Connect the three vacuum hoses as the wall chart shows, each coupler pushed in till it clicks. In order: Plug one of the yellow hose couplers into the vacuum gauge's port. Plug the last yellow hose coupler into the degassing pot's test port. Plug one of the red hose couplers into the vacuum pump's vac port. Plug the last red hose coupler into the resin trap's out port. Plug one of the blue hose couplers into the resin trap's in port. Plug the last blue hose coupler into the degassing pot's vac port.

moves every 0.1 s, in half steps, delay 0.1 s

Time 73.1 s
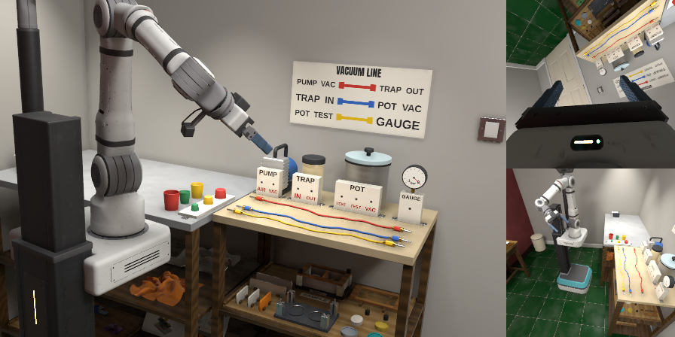C514 R503558549557561555449474582110e415491586

hold
B500500498
B500500492
B500500483
B500500471
B500500460
R499500497 B500501448
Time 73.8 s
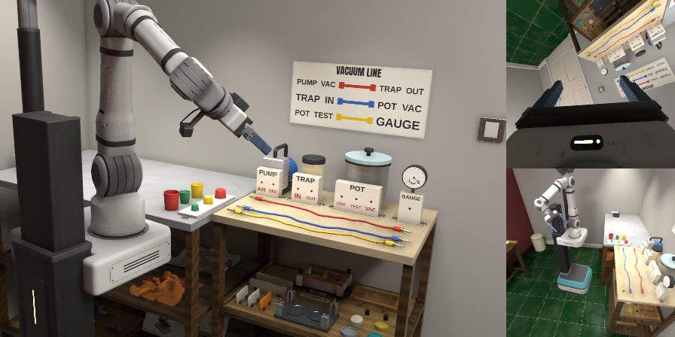C514 R502558546558561553452474584110e415491586

B500501436
B500501426
B500502416
B501502407
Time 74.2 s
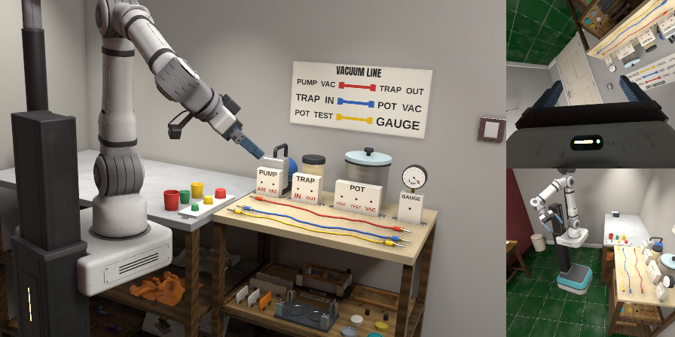C514 R498558534564561546462474589110e416491584

B500503399
R501500498 B500504393
R496500498500502500500 B500505386
B501505381
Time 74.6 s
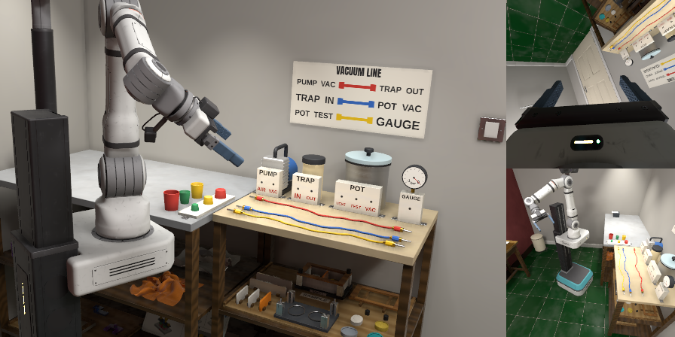C514 R487558515572561532480474594110e418491580

B500507378
B498510379
B500508381
B501507380
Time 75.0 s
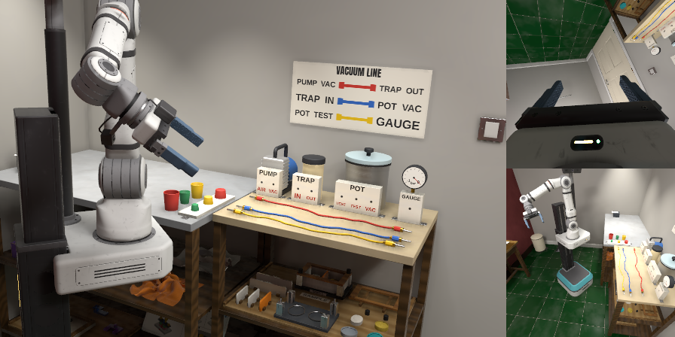C514 R467557496578561512506474596110e418491575

B498514389
B498513394
R496496505 B501509398
B500514403
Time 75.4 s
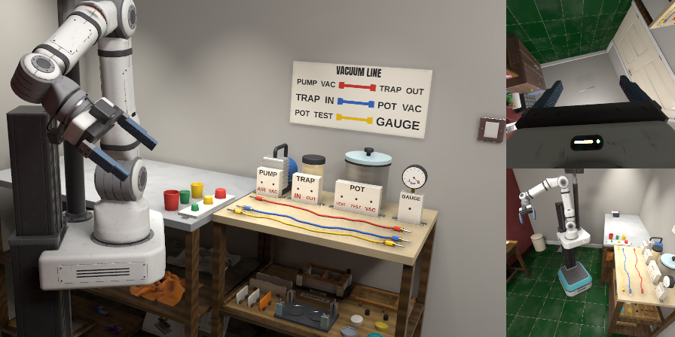C514 R443557480579561490532474591110e417491570

B498518415
B502513422
B502515421
R506504492 B501520435
